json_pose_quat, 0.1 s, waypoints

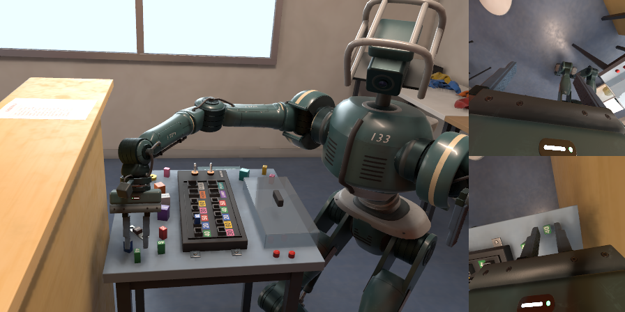R 660 -190 50, 20 31 -93, 85 -53 1, 29. L 391 408 261, 0 0 -100, 0 -100 0, 110. Base. Camera 1020 497 620, -62 -66 -41, -75 66 6
{"right": {"position": [0.660, -0.190, 0.050], "rotation": [0.089, -0.858, -0.477, -0.167], "gripper": 0.029}, "left": {"position": [0.391, 0.408, 0.261], "rotation": [0.000, -1.000, 0.000, 0.000], "gripper": 0.110}, "base": [0.000, 0.000, 0.000]}

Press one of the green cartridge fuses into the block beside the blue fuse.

{"right": {"position": [0.660, -0.188, 0.039], "rotation": [0.088, -0.862, -0.472, -0.165]}, "left": {"position": [0.392, 0.408, 0.261]}}
